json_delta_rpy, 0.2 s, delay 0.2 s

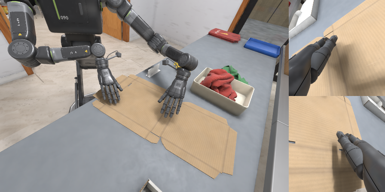R 356 175 -1, -1 0 -100, 95 31 0, 30, tips 55 104 74, 27 144 97, 4 154 102, -18 144 97, -40 120 89. L 504 470 31, 0 -1 -100, -82 57 0, 30, tips 56 -104 75, 27 -144 97, 5 -153 102, -18 -145 97, -40 -120 89. Base. Camera 933 202 526, -69 21 -69, 19 98 11

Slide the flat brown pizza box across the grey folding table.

{"right": {"position": {"x": -0.1, "y": -0.8, "z": -5.8}, "grip": 0.30}, "left": {"position": {"x": -0.2, "y": 0.0, "z": -12.9}, "grip": 0.30}}
